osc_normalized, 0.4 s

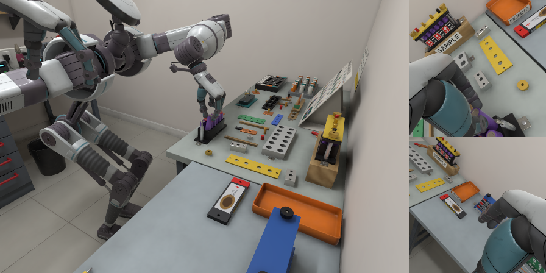R 341 -543 1161, 1 0 -100, 100 1 1, 119, tips 21 -14 152, 30 130 154, 6 130 155. L 592 -130 917, -5 9 -99, -95 30 8, 4, tips 22 -41 153, 24 -75 155, 9 -55 79. Base. Camera 733 -971 1296, -16 86 -49, 98 20 2

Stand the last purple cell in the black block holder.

[0.000, 0.000, 0.000, 0.000, 0.000, 0.000, -1.00, 0.000, 0.000, 0.000, 0.000, 0.000, 0.000, 0.000, 0.000, 0.000, -0.029, 0.018, -0.030, -0.067, -0.090, 0.000, 1.00, 0.000, -0.009, -0.003, 0.002, 0.008, -0.001, 0.000, 0.000, 0.000, 0.000, 0.000, 0.000]
